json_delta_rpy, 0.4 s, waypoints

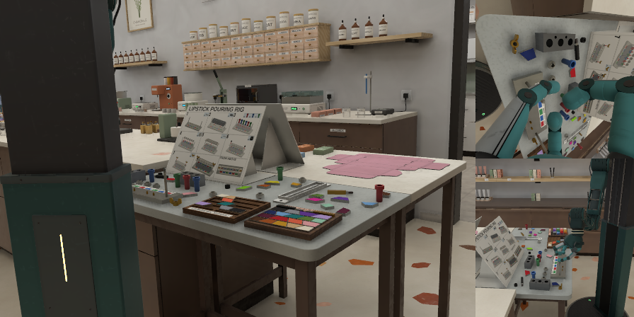R 470 167 148, 48 -34 -81, 28 -81 51, 10, tips 0 0 153, 17 10 113, -17 10 112. Base. Camera -947 -469 362, 97 13 -18, 13 -99 -5

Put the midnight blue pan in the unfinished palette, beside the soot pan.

{"arm": {"position": {"x": 0.0, "y": 0.1, "z": -0.1}, "rotation": {"roll": 0.0, "pitch": 0.0, "yaw": -0.3}, "grip": 0.92, "thumb": {"thumb_x": 0.0, "thumb_y": -79.8, "thumb_z": 1.8}, "index": {"index_x": 53.6, "index_y": 30.6, "index_z": 40.4}, "middle": {"middle_x": -53.6, "middle_y": 30.6, "middle_z": 40.4}}, "base": {"forward": -0.1, "left": 0.0, "turn_left": 0.0}}
